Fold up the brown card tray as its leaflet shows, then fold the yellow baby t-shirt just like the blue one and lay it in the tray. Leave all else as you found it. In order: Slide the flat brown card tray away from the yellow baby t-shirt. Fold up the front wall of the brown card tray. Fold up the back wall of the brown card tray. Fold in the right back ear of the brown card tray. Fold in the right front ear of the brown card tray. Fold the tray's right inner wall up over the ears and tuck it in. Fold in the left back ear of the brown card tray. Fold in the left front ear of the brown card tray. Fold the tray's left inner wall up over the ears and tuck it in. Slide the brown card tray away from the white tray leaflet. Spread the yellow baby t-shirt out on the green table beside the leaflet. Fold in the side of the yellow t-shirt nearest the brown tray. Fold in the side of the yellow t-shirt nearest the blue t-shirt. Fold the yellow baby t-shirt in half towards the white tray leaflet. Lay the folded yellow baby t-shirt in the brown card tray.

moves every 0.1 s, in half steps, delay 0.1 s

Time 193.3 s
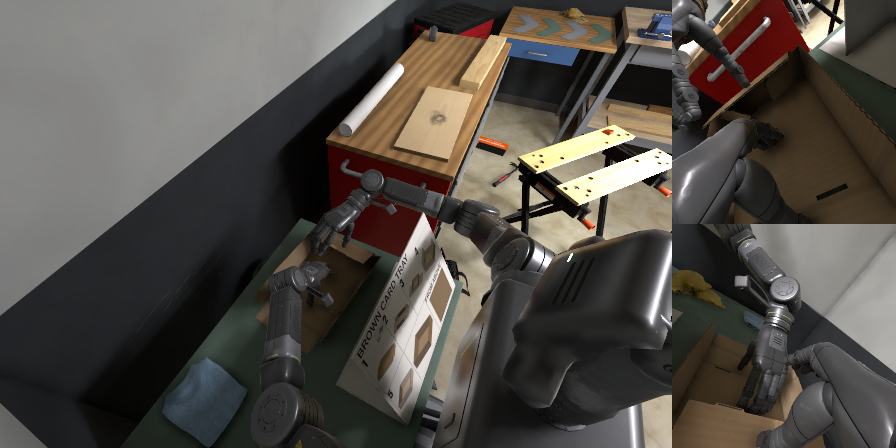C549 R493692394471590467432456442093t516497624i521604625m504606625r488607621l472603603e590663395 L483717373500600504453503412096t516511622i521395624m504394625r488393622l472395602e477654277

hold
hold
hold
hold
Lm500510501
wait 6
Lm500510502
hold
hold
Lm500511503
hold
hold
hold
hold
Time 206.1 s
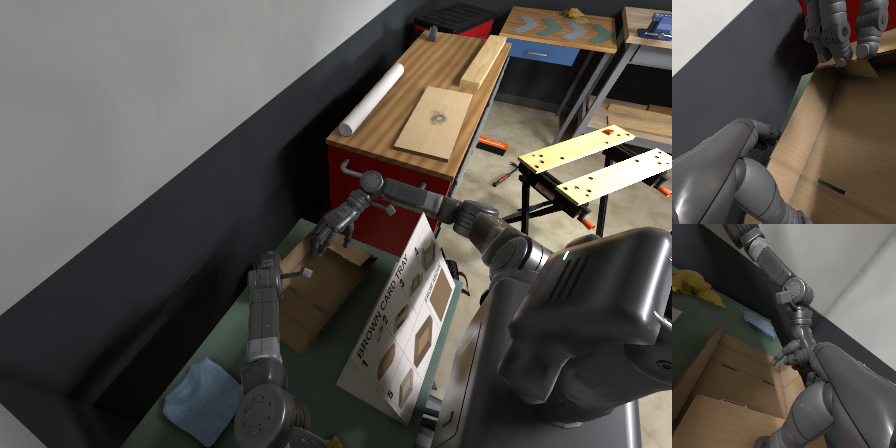C549 R493693395471589466432456442096t517492622i521604625m504606625r488607621l472603603e590663395 L451709379498599512523512403096t515512623i521394624m504394625r488393622l472395602e472649275

hold
hold
Rt495501500
hold
Rt494501500
hold
hold
hold
hold
hold
hold
hold
Rt496500500
hold
hold
hold
hold
hold
hold
hold
hold
hold
hold
Rt497500500
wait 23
R500506497
R500508497t497500500
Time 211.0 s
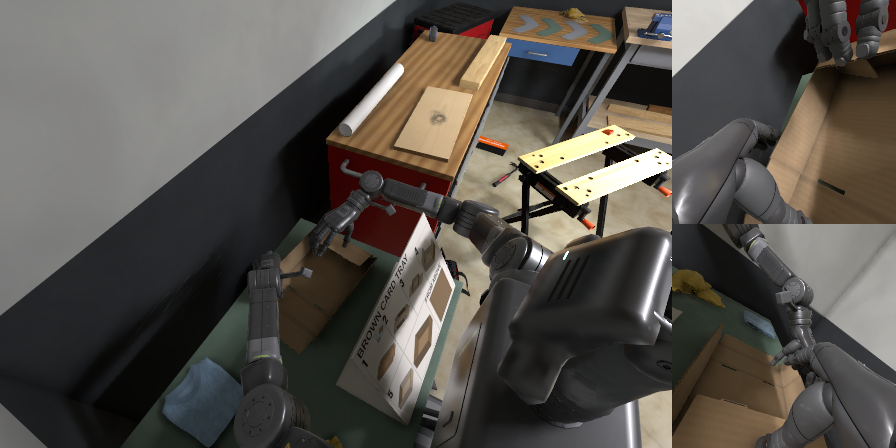C549 R493693395471589466432456442096t516493623i521604625m504606625r488607621l472603603e590663395 L451709379498599512523512404096t515512623i521394624m504394625r488393622l472395602e472649275

R499510496
R499512496
R499514496
R499516496
R499518496
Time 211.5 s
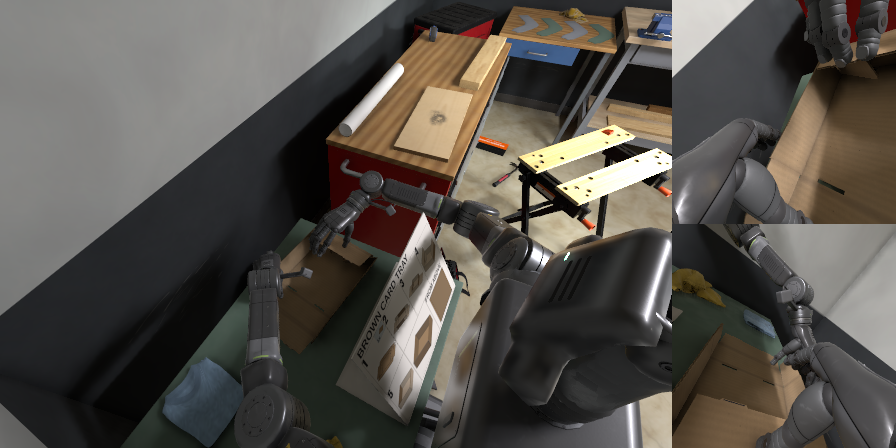C549 R493693395471590467432456442096t516493623i521604625m504606625r488607621l472603603e590663395 L451709379497599512523512404096t515512623i521394624m504394625r488393622l472395602e472649275

R499520496
R499520496t497499500
R499498499499500501500
hold
R497500497t498498499
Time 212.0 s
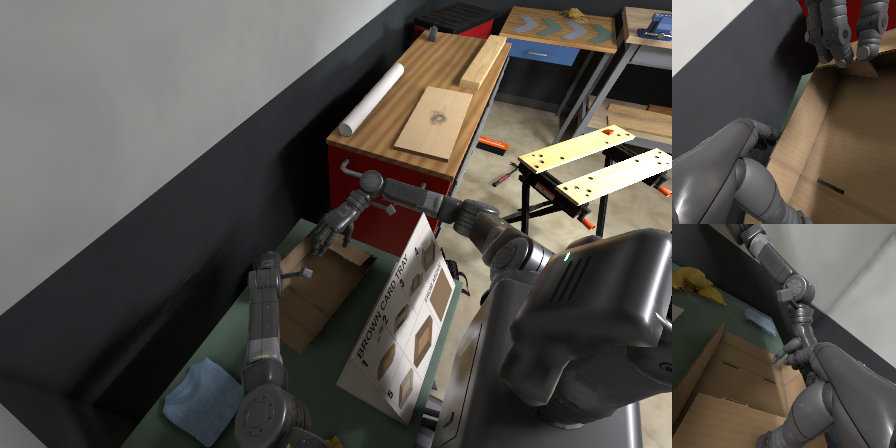C549 R493693395472590468431457442096t515493624i521604625m504606625r488607621l472603603e590663395 L451709379498599512523512403096t515512623i521394624m504394625r488393622l472395602e472649275

hold
hold
hold
hold
Rt499501500
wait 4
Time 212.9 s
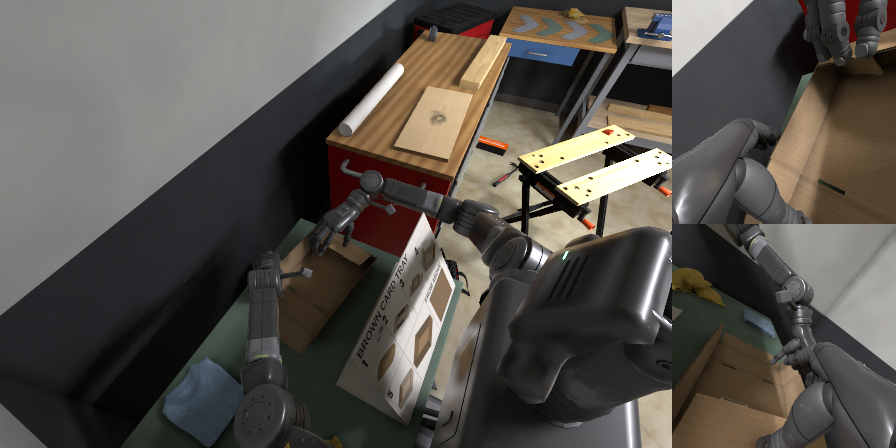C549 R493693395471590467431457442096t515492623i521604625m504606625r488607621l472603603e590663395 L451709379498599512523512404096t515512623i521394624m504394625r488393622l472395602e472649274

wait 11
Rt499501501
hold
hold
hold
Rt499500499
hold
hold
Rt499501501
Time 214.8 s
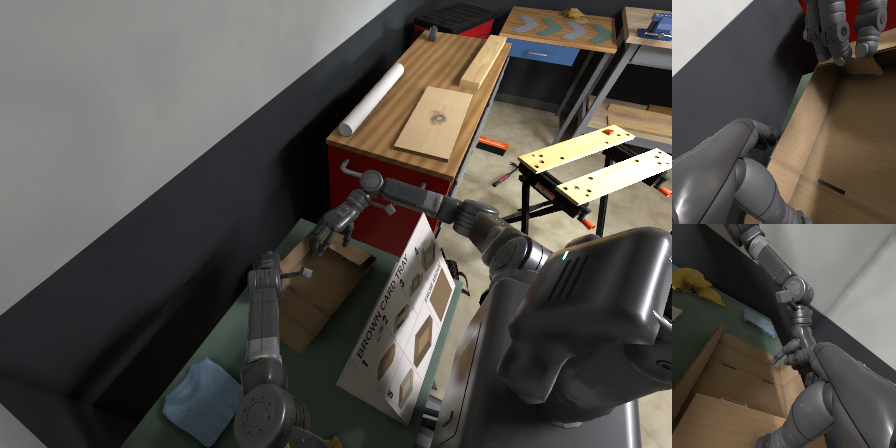C549 R493693395471590467431457442096t516492623i521604625m504606625r488607621l472603603e590663395 L451709379498599512523512404096t515512623i521394624m504394625r488393622l472395602e472649274

hold
hold
hold
Rt499499499
hold
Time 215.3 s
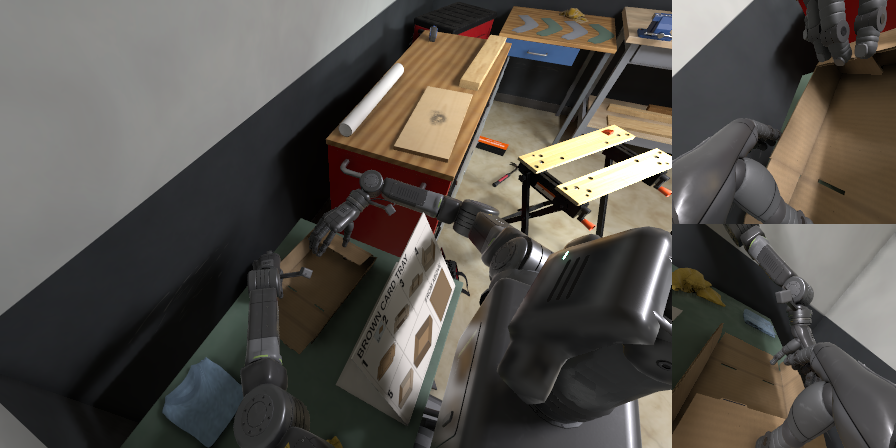C549 R493693395471590467431457442096t516493624i521604625m504606625r488607621l472603603e590663395 L451709379498599512523512404096t515512623i521394624m504394625r488393622l472395602e472649274

hold
hold
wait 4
R502504496497498503500 L503498497
R502508496 L506496498
R500510497498500504500 L507496496
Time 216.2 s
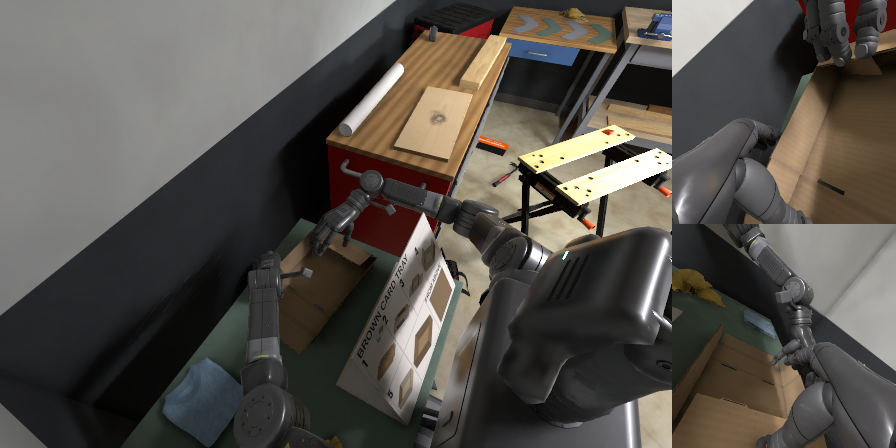C549 R493693395471590466432456442096t515492623i521604625m504606625r488607621l472603603e590663395 L451709379498599512523512404096t515512623i521394624m504394625r488393622l472395602e472649274

R502512499t500499500 L506496498
R503512497498500501500t499500500 L506496498
R503514497 L506498498
R502516499 L506498498
R502516499 L506496498
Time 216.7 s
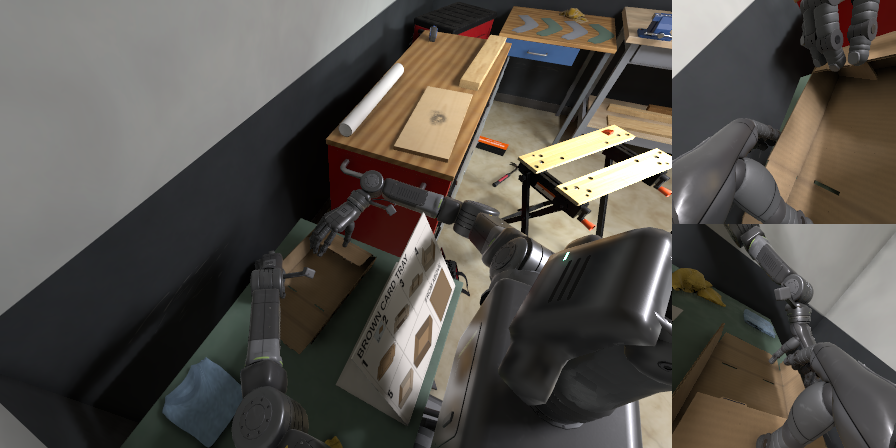C549 R493694395471590467432456442095t516495623i521604625m504606625r488607621l472603603e590664395 L453709379497599512523512404096t515512623i521394624m504394625r488393622l472395602e472649274

L507496496
L506498495
L508498493
L508498493
L508498493
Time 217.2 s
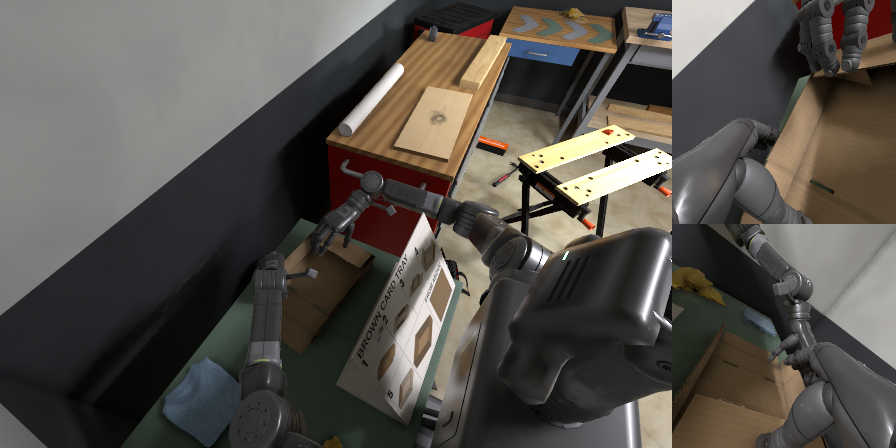C549 R493695396471590467432456442096t516494623i521604625m504606625r488607621l472603603e590664395 L454708378497599512523512404096t515512623i520394624m504394625r488393622l472395602e470650272

L509498492
L509498492
L510498494
Li502502500
L503498497i502502500
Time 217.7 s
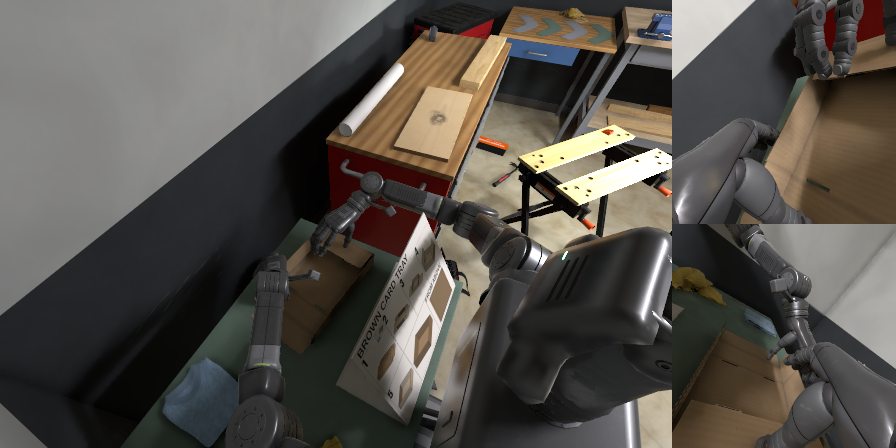C549 R493695396471590467432456442096t516492623i521604625m504606625r488607621l472603603e590664394 L456708377498599512524512404096t515512623i520394624m504394625r488393622l472395602e470650270

Li503501500
hold
Li502501501
hold
hold
Li500502500
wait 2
Li500502501
Li500505502
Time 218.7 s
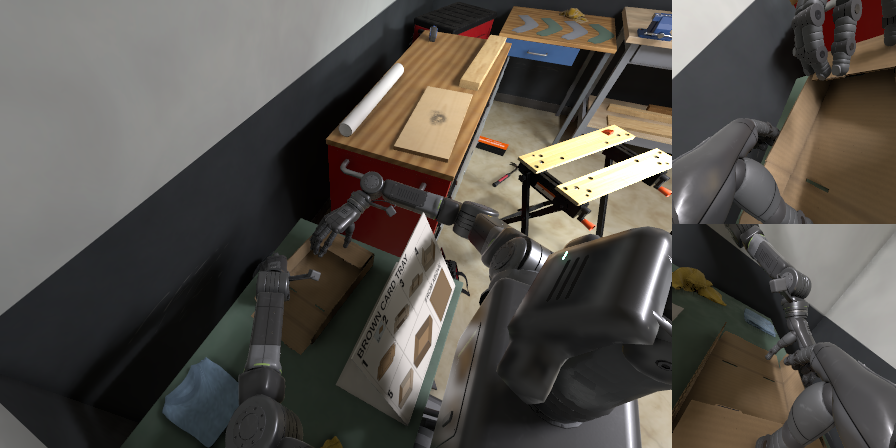C549 R493695396470589466432456442096t516492623i521604625m504606625r488607621l472603603e590664394 L456708377498599512523512404096t515512623i521395624m504394625r488393622l472395602e470650270

Li500506502
Li500507502
Li500506501
Li500506501
Li500505501
Li500505501
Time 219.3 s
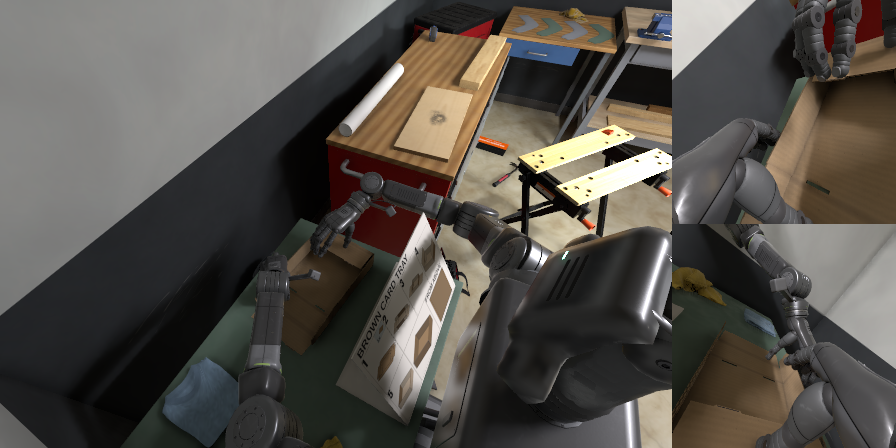C549 R493695396470589466432456442096t516493623i521604625m504606625r488607621l472603603e590664394 L456708377498599512523512404096t515512623i521401625m504394625r488393622l472395602e470650270

hold
Rt498499500 Li500505501
Li500505501
hold
Li500504501
Li500504501
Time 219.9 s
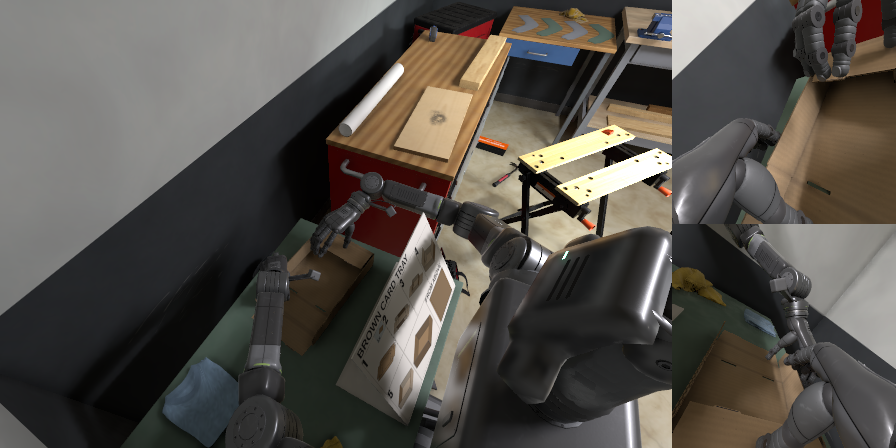C549 R493695395470589466432455442096t516493623i521604625m504606625r488607621l472603603e590664394 L456708377498599512523512404096t515512623i521405626m504394625r488393622l472395602e470650270

hold
hold
hold
hold
Li500502500
hold
Li500501500
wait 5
Rt499499500 Li501501501
hold
hold
hold
Rt499499499 Li500502500
Li500501500
hold
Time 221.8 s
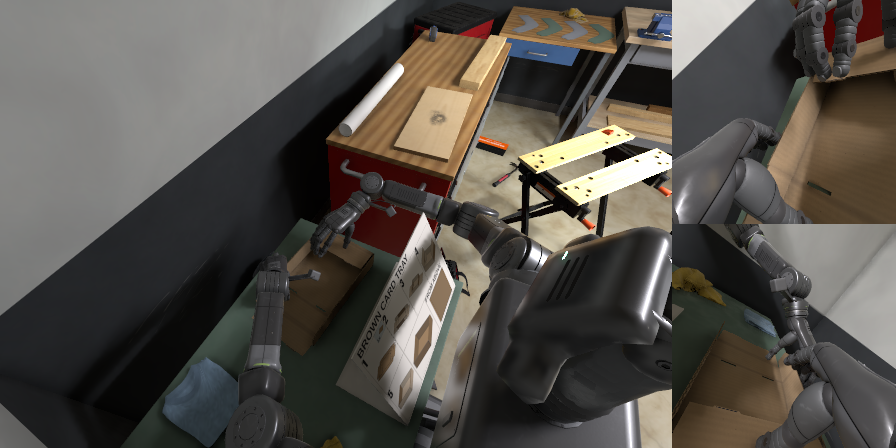C549 R493695396470589466432455442096t516493623i521604625m504606625r488607621l472603603e590664394 L456708377498599512523512404096t515512623i521405627m504394625r488393622l472395602e470650270

R500502497 Li500499500
Rt499502502i500501500m500495500r500497501l500498501
R500504497t499503501i500499500m500497500r500498500l500499500 L499496498
R502506499502498499500t498503501m500496500r500495500l500498501 L496496501
R504508499505498496500i500497501 L494494502i500500499
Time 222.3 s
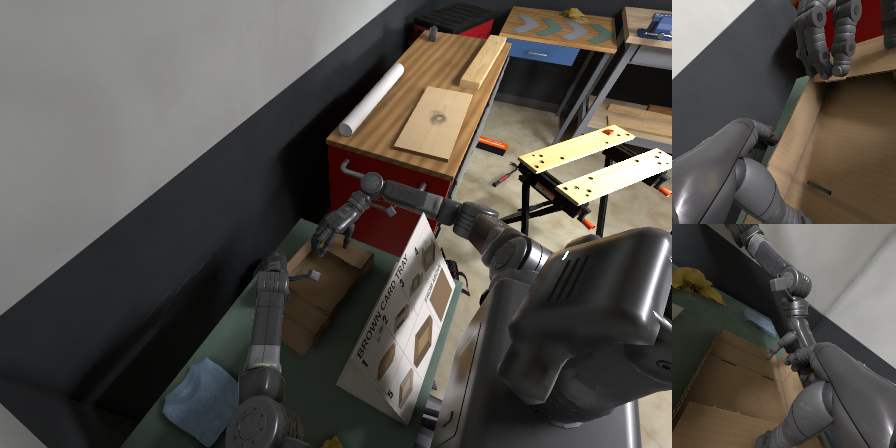C549 R493696396471590467432456441092t516496624i521603625m504603625r488604621l473599605e590664394 L456708377498599512523512403096t515512623i521404627m504394625r488393622l472395602e470650271

R503506500506498498500t498502501m499500500r500499500l499500500 L493494504i500493498
R502504499506498498500t499500501i500498501m499500500r500497500l499500500 L493494504i500491498
R503504500i500498500r500499500l499499501 L493494504i500492498
R503504500503500497500t499499499i500497500m500495500r500495500 L493490501
R503504500505500496500i500497500r500496500 L496482498
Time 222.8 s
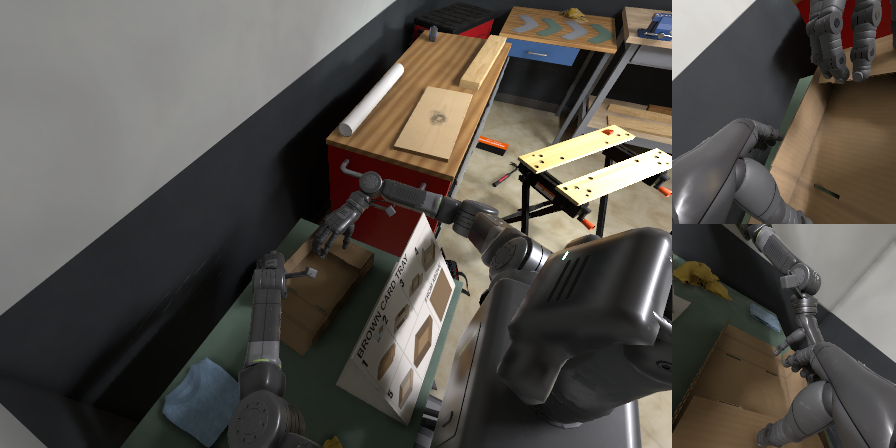C549 R494697396474592470431461439084t516501626i521599626m503601625r488600621l472597606e590663395 L454707378498599512523512403096t515512623i521397625m504394625r488393622l472395602e470649272

R504504499505498496500i500497500m501495500r500494500l500498501 L496478495
R504502499505498496500t499499499i500497500m500495500 L496476493
R504502502506498498500t499501499i500497499m500495500r500495500l500497501 L496476493
R504502502506498498500i500497499m500495500l500496501 L496476493
R504502502505498496500t499503500i500497500m500495500r500495500l500497501 L498476494
